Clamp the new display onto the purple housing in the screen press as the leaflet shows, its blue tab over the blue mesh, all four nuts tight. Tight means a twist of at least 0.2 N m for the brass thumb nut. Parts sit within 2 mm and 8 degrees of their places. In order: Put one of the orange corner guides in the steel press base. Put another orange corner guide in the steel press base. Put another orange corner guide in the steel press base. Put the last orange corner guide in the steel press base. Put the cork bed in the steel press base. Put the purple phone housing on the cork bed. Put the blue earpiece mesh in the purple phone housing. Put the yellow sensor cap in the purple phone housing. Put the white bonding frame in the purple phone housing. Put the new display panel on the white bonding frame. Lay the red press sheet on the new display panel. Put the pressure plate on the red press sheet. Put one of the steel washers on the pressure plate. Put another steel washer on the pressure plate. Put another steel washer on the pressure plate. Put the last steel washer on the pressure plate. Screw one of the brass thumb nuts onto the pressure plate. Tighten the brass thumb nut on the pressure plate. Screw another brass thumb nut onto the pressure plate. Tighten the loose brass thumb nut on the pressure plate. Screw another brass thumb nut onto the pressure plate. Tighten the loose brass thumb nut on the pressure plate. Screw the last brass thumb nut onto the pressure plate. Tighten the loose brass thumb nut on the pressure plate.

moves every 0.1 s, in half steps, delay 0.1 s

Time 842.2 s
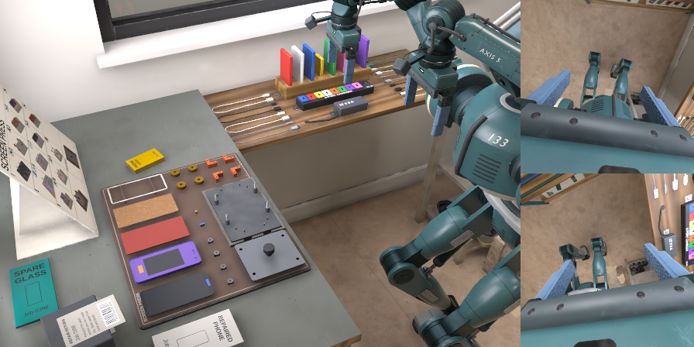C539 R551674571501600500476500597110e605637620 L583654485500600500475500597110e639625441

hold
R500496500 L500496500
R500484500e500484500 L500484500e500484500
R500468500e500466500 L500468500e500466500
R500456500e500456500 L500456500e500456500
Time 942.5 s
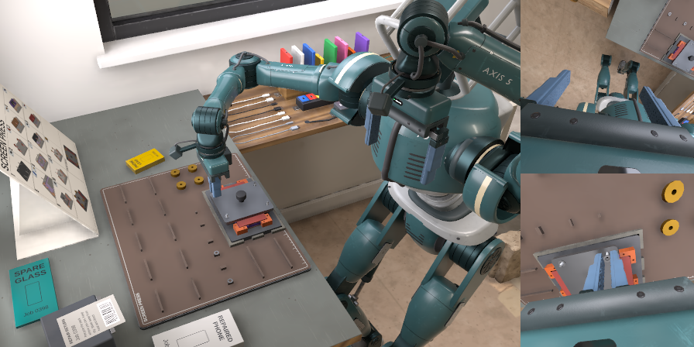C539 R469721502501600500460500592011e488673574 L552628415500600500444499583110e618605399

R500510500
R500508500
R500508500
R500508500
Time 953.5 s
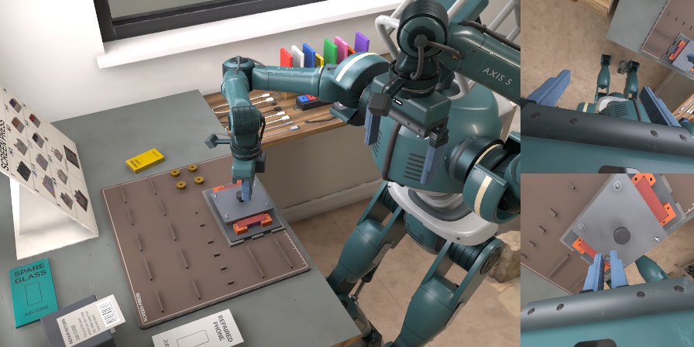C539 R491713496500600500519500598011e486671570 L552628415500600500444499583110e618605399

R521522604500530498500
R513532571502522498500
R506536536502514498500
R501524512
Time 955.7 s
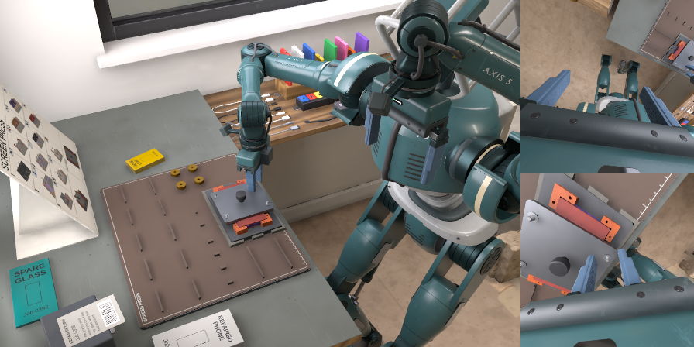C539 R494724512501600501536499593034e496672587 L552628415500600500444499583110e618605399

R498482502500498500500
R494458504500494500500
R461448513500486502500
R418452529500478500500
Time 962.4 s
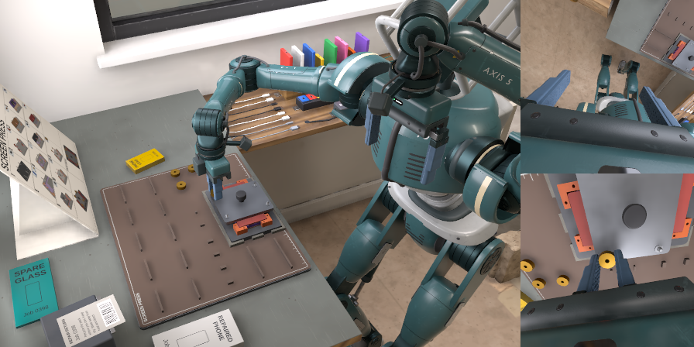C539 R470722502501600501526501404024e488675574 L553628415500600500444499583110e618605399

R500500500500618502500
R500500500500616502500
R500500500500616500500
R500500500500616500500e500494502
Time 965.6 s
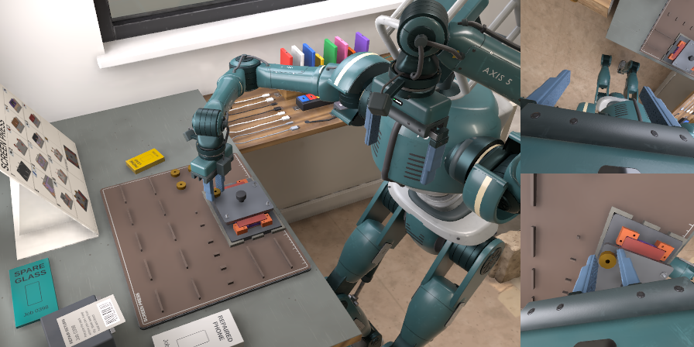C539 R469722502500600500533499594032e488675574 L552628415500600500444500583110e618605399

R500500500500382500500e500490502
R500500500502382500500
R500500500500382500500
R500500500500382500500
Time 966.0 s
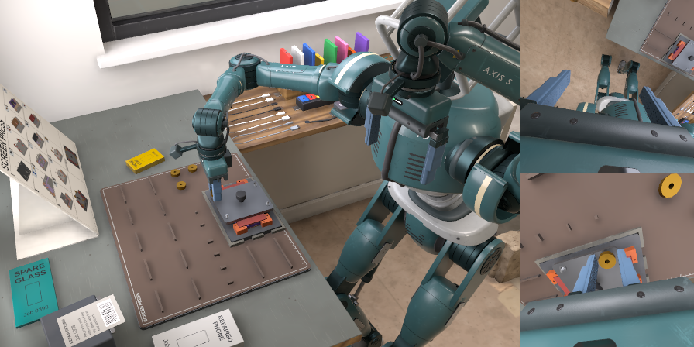C539 R469722501500600500448500585032e488673574 L552628415500600500444499583110e618605399

R500500500500390500500
R500500500500430500500
hold
hold
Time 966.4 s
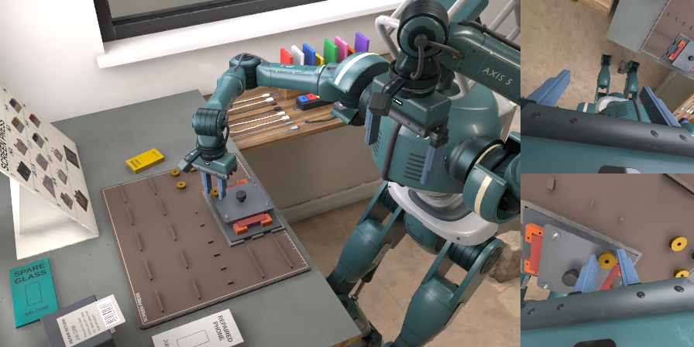C539 R469722502500600500412500547032e488674574 L552628415500600500444499583110e618605399

hold
R500500500500548500489
R500500500500598500500
R500500500500616500500
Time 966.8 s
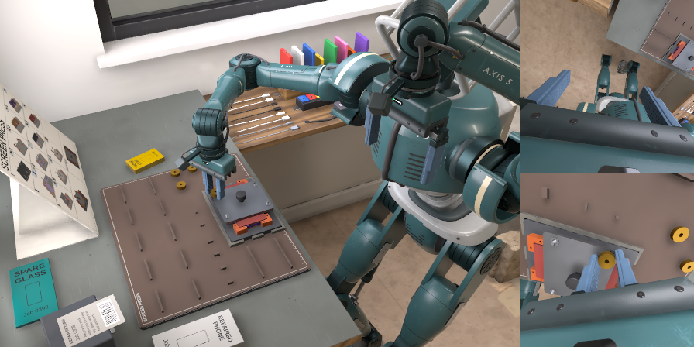C539 R470722502500600500434500575024e488674574 L553628415500600500444499583110e618605399

R500500500500616500500
R500500500500616500500
R500500500500616500500e498496496
R500500500500616500500
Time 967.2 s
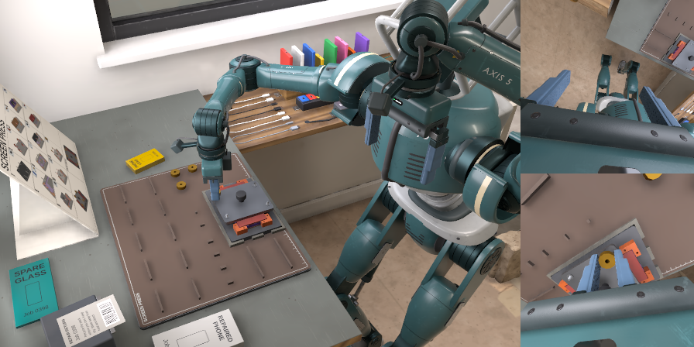C539 R470722502500600501515499599024e488674574 L552628415500600500444499583110e618605399

R500500500500618500500
R500500500500618500500
R500500500500616500500
R500500500500616500500
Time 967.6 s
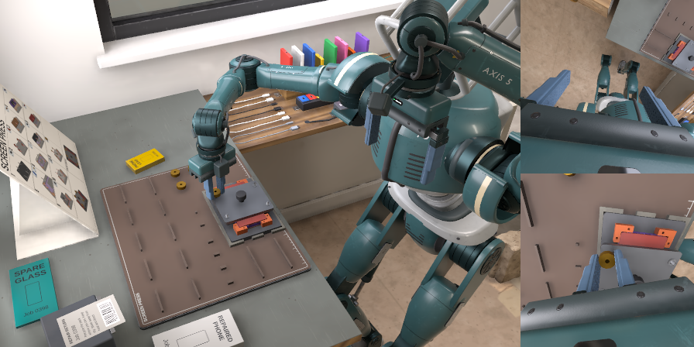C539 R470722502501600501586499551024e488675574 L552628415500600500444499583110e618605399

R500500500500618500500e500494502
R500500500500616500500
R498500500500616500500
R498500500500616500500
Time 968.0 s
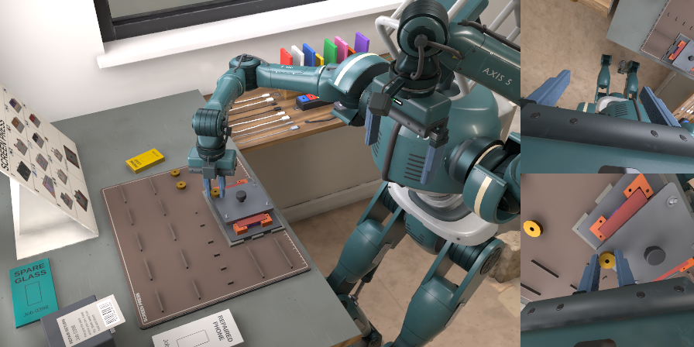C539 R470722502501600501594499466024e488675574 L552628415500600500444499583110e618605399

R498500500500616502500
R498500500500618502500
R498500500500618502500
R498500500500616502500
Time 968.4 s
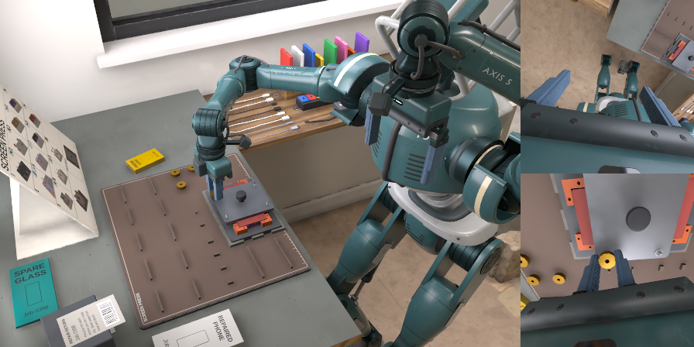C539 R470722502501600501533500406024e488676574 L552628415500600500444499583110e618605399

R498500500500616502500
R498500500500616500500
R498500500500616500500e500498500
R498500500500616502500
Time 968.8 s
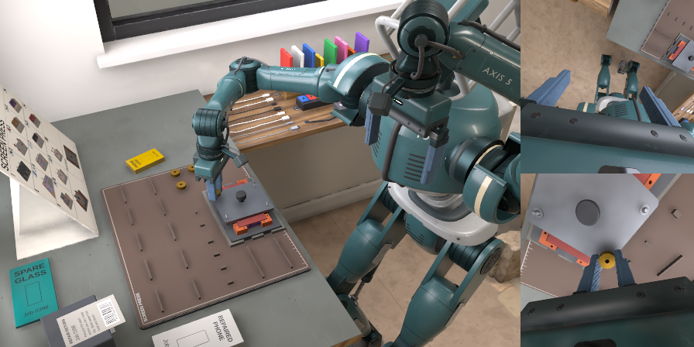C539 R470722502501600501449501414024e488676574 L553628415500600500444499583110e618605399

R498500500500616502500
R498500500500618500500
R498500500500610500500
R498500500500568502500
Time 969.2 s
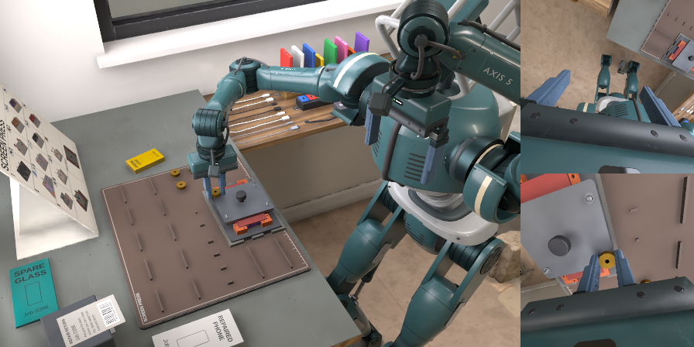C539 R470722502501600501402501483024e488677574 L553628415500600500444499583110e618605399

hold
hold
hold
R498500500500452500510
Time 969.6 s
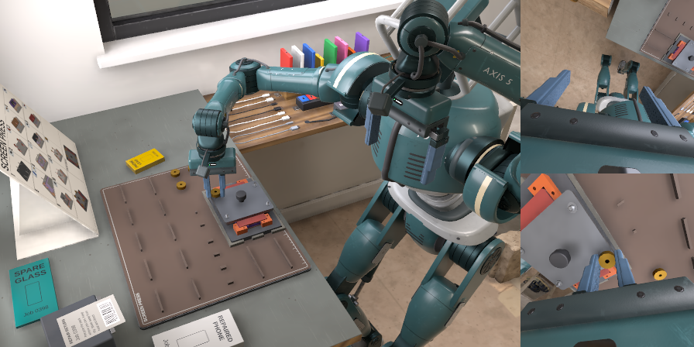C539 R470722502500600501400501493024e488677574 L553628415500600500444499583110e618605399

R498500500500402500508e500494502
R500500500500384500500
R502500500500384500500
R502500500500382500500
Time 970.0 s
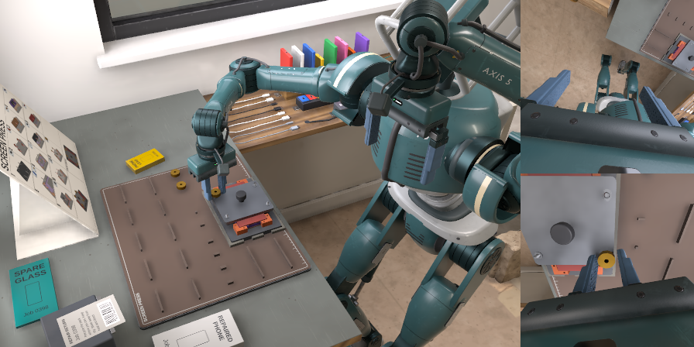C539 R469722502501600501435501424032e488676574 L552628415500600500444499583110e618605399

R500500500500382500500
R500500500500384500500e500492502
R500500500500384500500
R500500500500382500500
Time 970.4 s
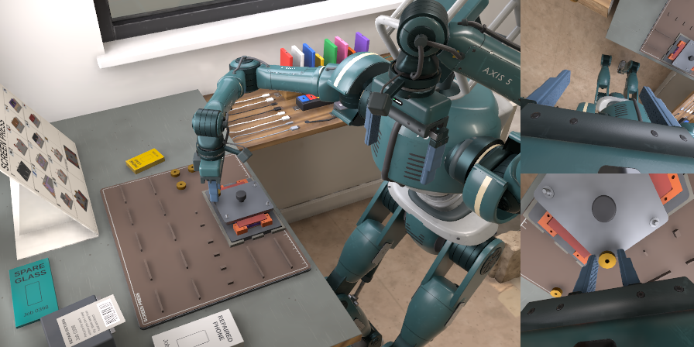C539 R469722502501600500518500402032e488675574 L552628415500600500444500583110e618605399

R500500500500384500500
R500500500500384500500
R500500500500384500500
R500500500500382500500
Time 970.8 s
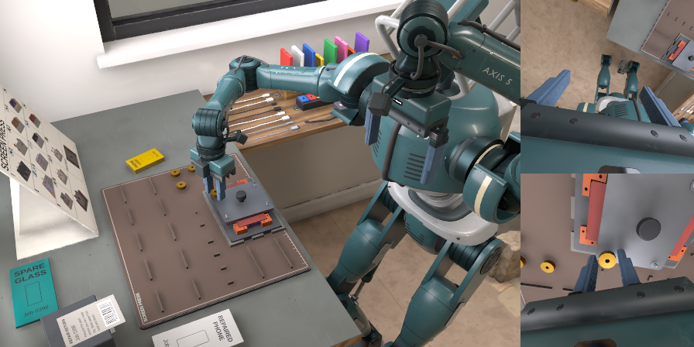C539 R470722502501600501587500451032e488675574 L552628415500600500444500583110e618605399

R500500500500382500500
R500500500500384500500e500492502
R500500500500384500500
R500500500500384500500
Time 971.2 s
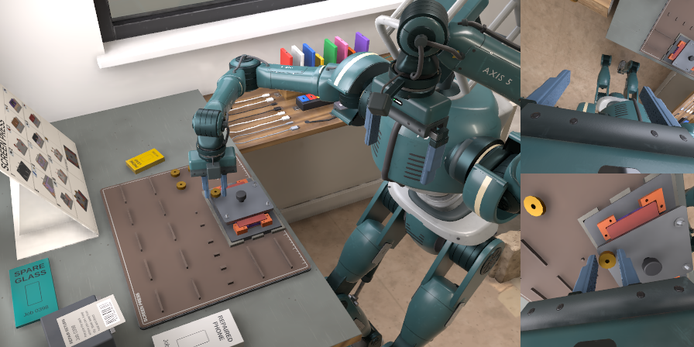C539 R469722502500600500593500536032e488674574 L552628415500600500444499583110e618605399

R500500500500384500500
R500500500500384500500
R500500500502384500500
R500500500502384500500
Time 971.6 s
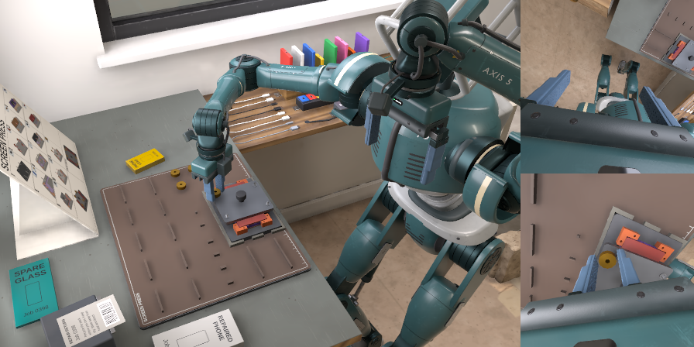C539 R470722502500600501532499595032e488675574 L552628415500600500444499583110e618605399

R500500500500384500500
R500500500500384500500e500490502
R500500500500384500500
R500500500500384500500
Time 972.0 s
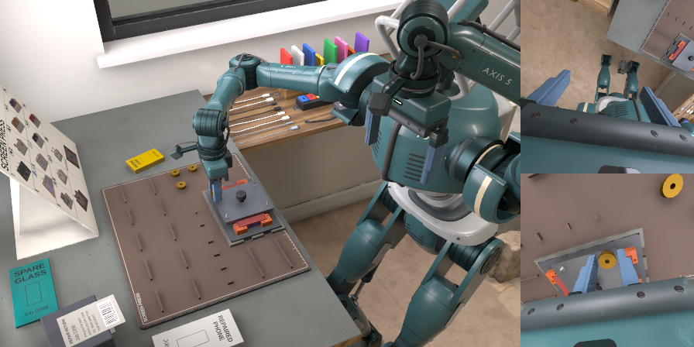C539 R469722501500600500447500585032e488673574 L552628415500600500444499583110e618605399

R500500500502392500500
R500500500502432500500
R500500500500476500500
hold
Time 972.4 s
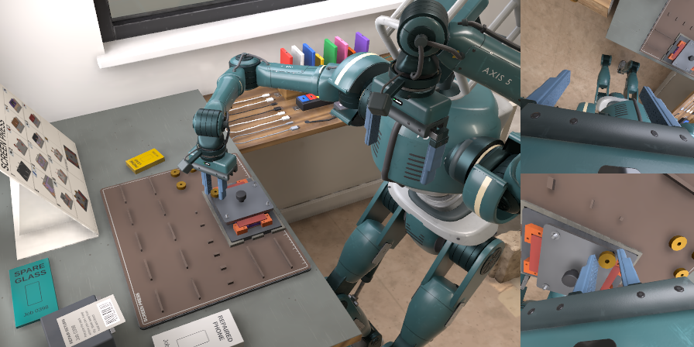C539 R469722502500600501412500547032e488674574 L552628415500600500444499583110e618605399

R500500500500500500500
hold
R500500500500508500489
R500500500500550500500
R500500500500592500500
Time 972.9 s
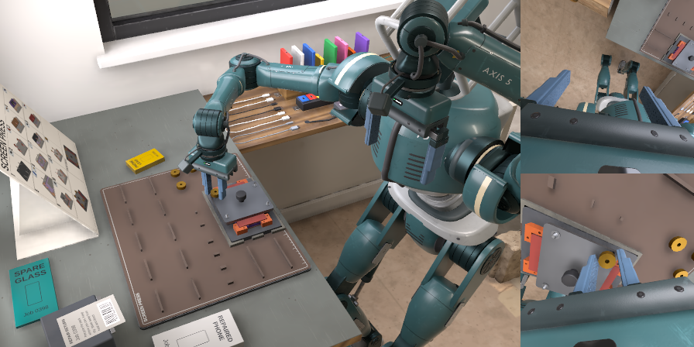C539 R470722502500600501415500553025e488674574 L552628415500600500444499583110e618605399

R498500500500612500500
R498500500500616500500
R498500500498618500500
R500500500498618500500e500494500
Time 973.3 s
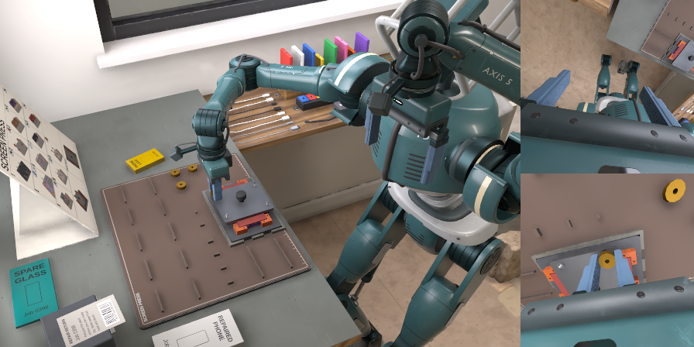C539 R470722502501600501482499598024e488675574 L553628415500600500444499583110e618605399

R500500500500616500500
R498500500500616502500
R498500500500616502500
R498500500500616500500
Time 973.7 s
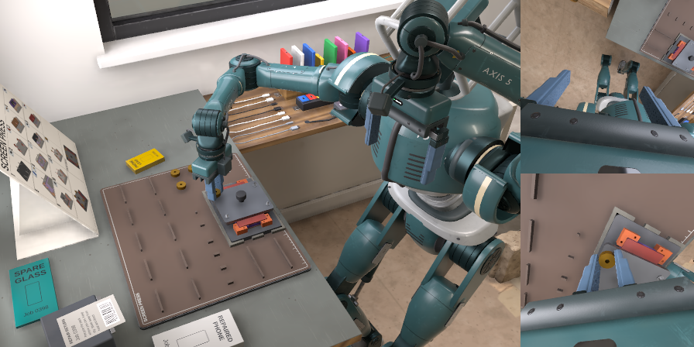C539 R470722502501600501565499576024e488674574 L553628415500600500444499583110e618605399

R498500500500618500500
R498500500500618502500
R498500500500616502500
R498500500500616502500
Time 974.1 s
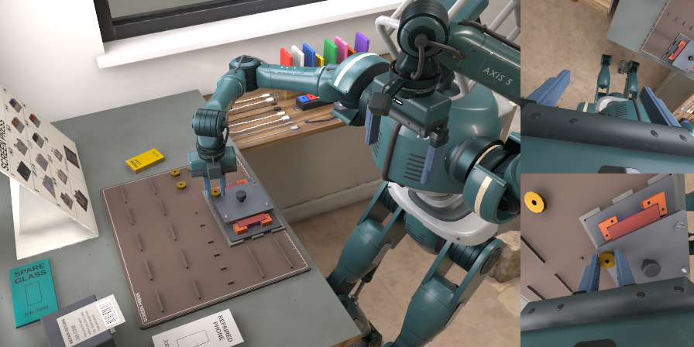C539 R470722502501600501600499499024e488675574 L553628415500600500444499583110e618605399

R498500500500616502500e500498500
R498500500500616502500
R498500500500618502500
R498500500500618502500
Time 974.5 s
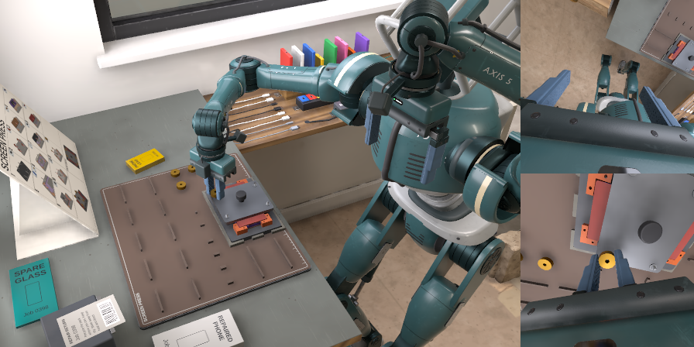C539 R470722502501600501563500422024e488676574 L553628415500600500444500583110e618605399

R498500500500616502500
R498500500500616500500e500496502
R498500500500616500500
R498500500500616502500
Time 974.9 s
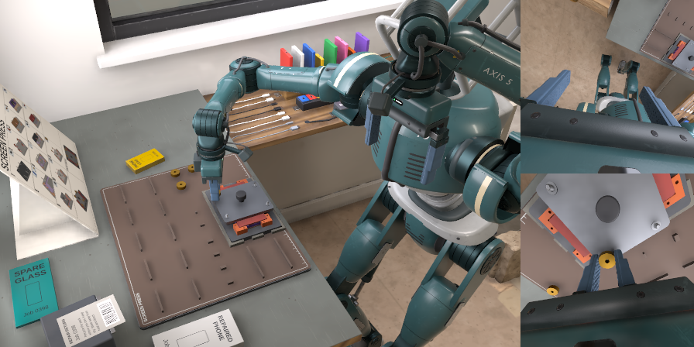C539 R470722502501600501480501402024e488676574 L553628415500600500444499583110e618605399

R498500500500618502500
R498500500500618500500
R498500500500616500500
R498500500500608502500
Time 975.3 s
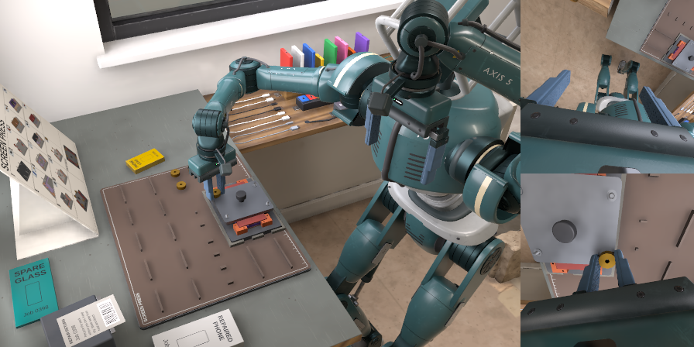C539 R470722502501600501411501453024e488677574 L553628415500600500444499583110e618605399

R498500500500568502500
R498500500500524500500
hold
hold
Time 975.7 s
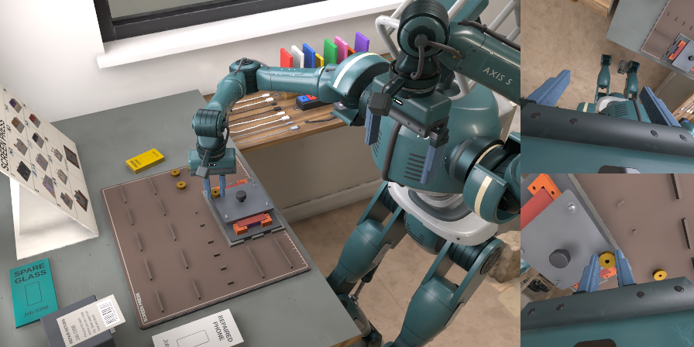C539 R470722502501600501400501493024e488677573 L553628415500600500444499583110e618605399

R498500500500450500510
R498500500500402500508e500492502
R500500500500384500500
R502500500500382500500
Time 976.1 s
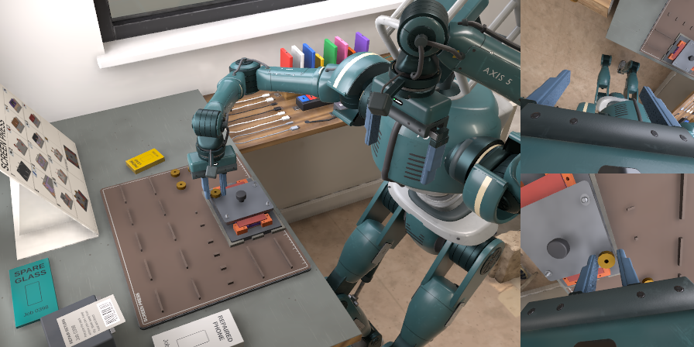C539 R469722502500600501414501449032e488676574 L552628415500600500444500583110e618605399

R502500500500382500500
R500500500500384500500
R500500500500384500500
R500500500500384500500
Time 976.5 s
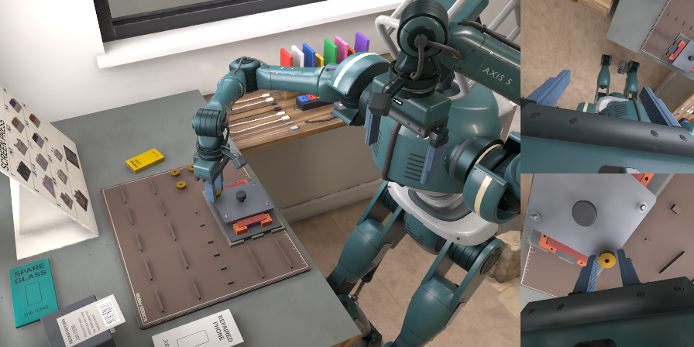C539 R469722502500600501485501401032e488676574 L552628415500600500444500583110e618605399

R500500500500384500500e500494502
R500500500500384500500
R500500500500384500500
R500500500500382500500
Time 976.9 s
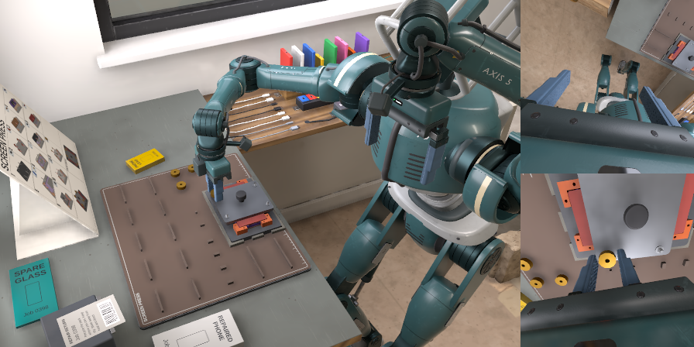C539 R469722502500600500567500425032e488675574 L552628415500600500444499583110e618605399

R500500500500384500500
R500500500502384500500
R500500500502384500500e498492498
R500500500500382500500
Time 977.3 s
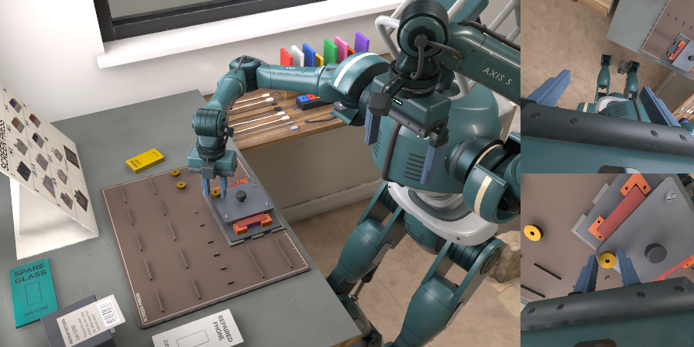C539 R469722502500600501600500504032e488675574 L552628415500600500444499583110e618605399

R500500500500382500500
R500502500500384500500
R500500500500384500500
R500500500500384500500
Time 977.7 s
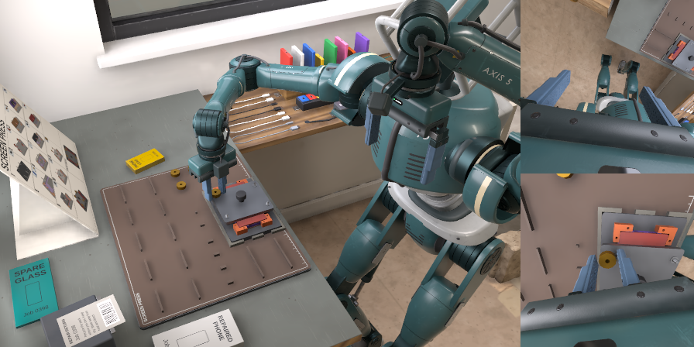C539 R469722501500600500561500580032e488675574 L552628415500600500444499583110e618605399

R500500500502384500500
R500500500502382500500
R500500500500382498500e500492502
R500500500500384498500
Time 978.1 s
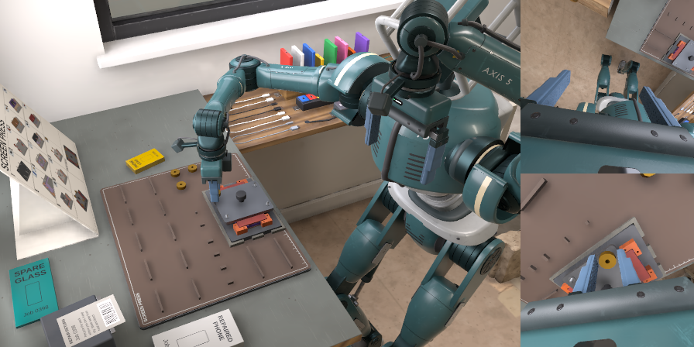C539 R470722501500600501477500597032e488674574 L552628415500600500444499583110e618605399

R500500500500384500500
R500500500500392500500
R500500500500432500500
R500500500500476500500
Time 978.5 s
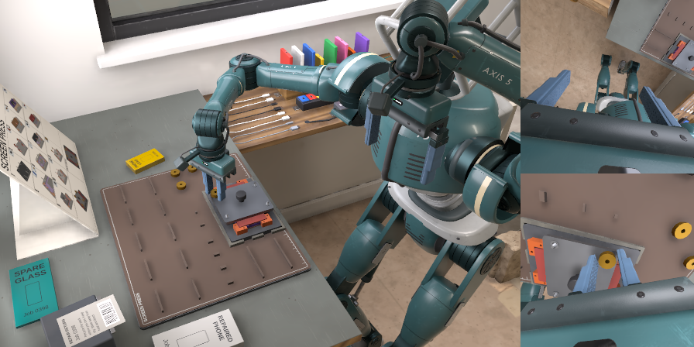C539 R469722502501600500414500551032e488674574 L552628415500600500444500583110e618605399

hold
hold
R500500500500550500489
R500500500500598502500
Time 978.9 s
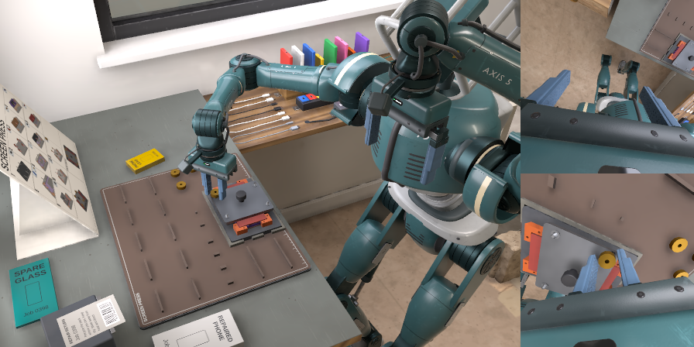C539 R469723502501600500414500551032e488674574 L552628415500600500444499583110e618605399

R500500500500614502500
R500498500500616500500e498496496
R500500500500618500500
R500500500500616500500
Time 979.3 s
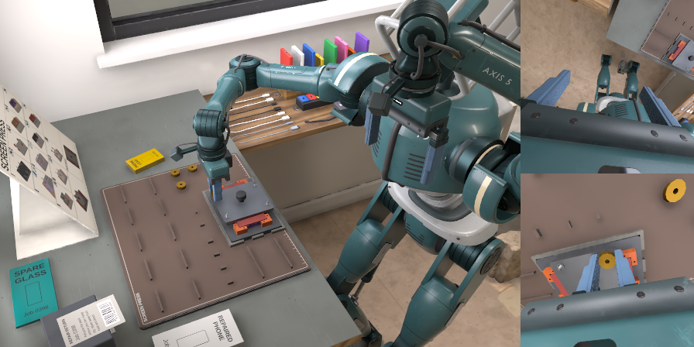C539 R470723502500600501482499598025e488674574 L552628415500600500444500583110e618605399

R500500500500616500500
R500498500498616500500
R500498500498616500500
R500500500500616500500
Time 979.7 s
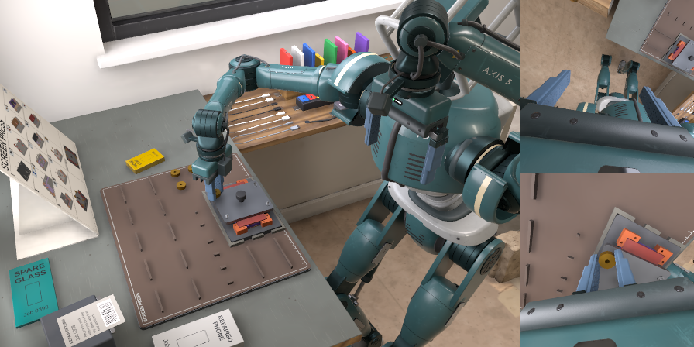C539 R470723502501600501564499576025e488675574 L552628415500600500444500583110e618605399

R500500500500618500500e500498500
R498500500500618500500
R498500500500618500500
R498500500500616502500
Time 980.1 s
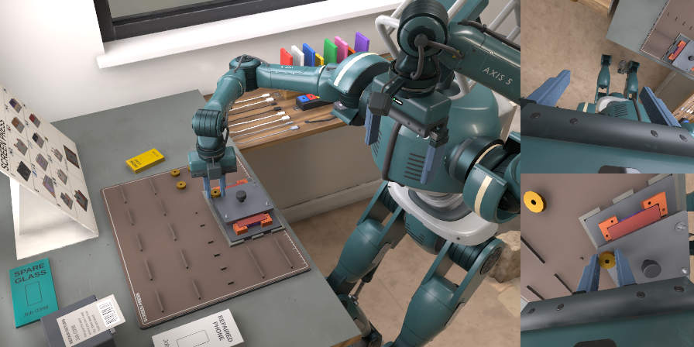C539 R470723502501600500600499498025e488675574 L553628415500600500444499583110e618605399

R498500500500616502500
R498500500500618500500e500494502
R498500500500616500500
R498500500500616502500
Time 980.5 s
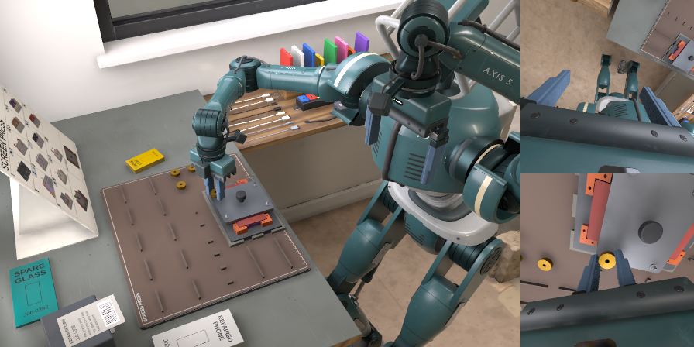C539 R470723502501600500563500422025e488675574 L553628415500600500444499583110e618605399

R498500500500618502500
R498500500500618500500
R498500500500616500500
R498500500500616500500
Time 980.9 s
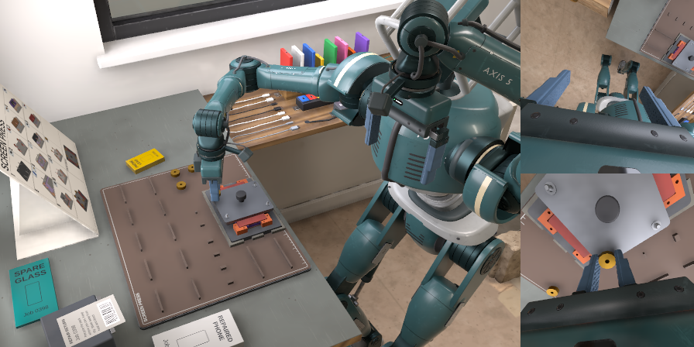C539 R470723502501600500480500402025e488676574 L553628415500600500444499583110e618605399

R498500500500618502500
R498500500500616502500
R498500500500616500500
R498500500500608500500e500496502
